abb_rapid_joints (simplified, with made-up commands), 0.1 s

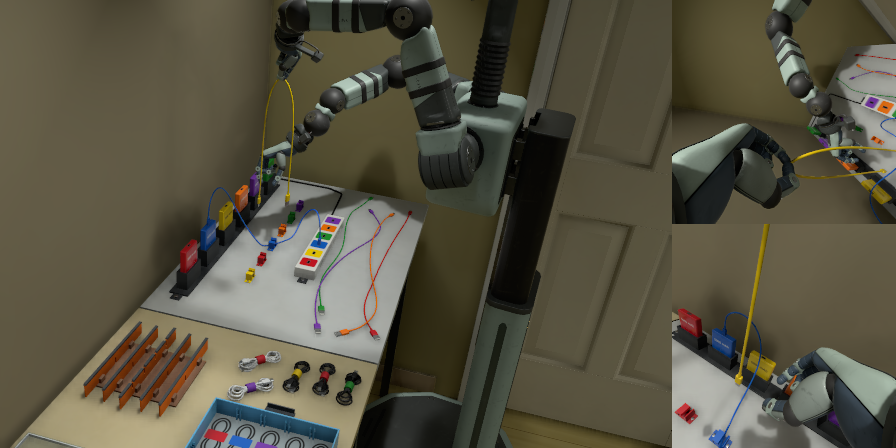R joints 96 28 71 94 32 15 -27, 573 -7 172, -6 46 -89, 99 13 0, 13, tips 13 21 104, 13 57 105, 5 37 62, -8 34 56. L joints 160 -5 -2 86 -51 -35 -43, 526 47 470, 33 4 -94, -13 99 0, 0, tips 15 -33 91, 16 -44 92, 6 -38 53, -8 -36 47. Torso joints 772. Base. Camera -150 1527 945, 28 -84 -46, -93 -37 10
T_ROB_R: MoveAbsJ [95.7,28.4,70.6,93.7,32.2,15.5,-27.3], v10, fine, tool0;
T_ROB_R: g_MoveTo 13.0;
T_ROB_R: Set_thumb [12.6,21.4,104.3];
T_ROB_R: Set_index [12.8,57.3,105.1];
T_ROB_R: Set_middle [5.4,36.5,62.3];
T_ROB_R: Set_ring [-8.2,33.8,55.6];
T_ROB_L: MoveAbsJ [160.1,-5.2,-2.4,85.8,-51.2,-35.2,-43.4], v10, fine, tool0;
T_ROB_L: g_MoveTo 0.0;
T_ROB_L: Set_thumb [14.6,-33.2,90.6];
T_ROB_L: Set_index [15.9,-44.0,91.6];
T_ROB_L: Set_middle [5.5,-38.2,52.6];
T_ROB_L: Set_ring [-8.5,-35.9,47.2];
Set_torso [771.8];
Set_base [0.0,0.0,0.0];

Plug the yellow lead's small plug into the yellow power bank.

T_ROB_R: MoveAbsJ [93.9,24.1,70.3,91.3,31.3,17.7,-25.8], v200, fine, tool0;
T_ROB_R: g_MoveTo 12.9;
T_ROB_R: Set_thumb [12.3,20.9,104.2];
T_ROB_R: Set_index [12.7,57.5,105.1];
T_ROB_R: Set_middle [5.4,37.2,62.4];
T_ROB_R: Set_ring [-8.3,33.4,55.1];
T_ROB_L: Set_thumb [15.5,-40.0,86.6];
T_ROB_L: Set_index [16.9,-37.1,87.6];
T_ROB_L: Set_middle [5.5,-37.4,53.2];
T_ROB_L: Set_ring [-8.4,-35.1,48.0];
Set_base [0.1,0.1,0.0];
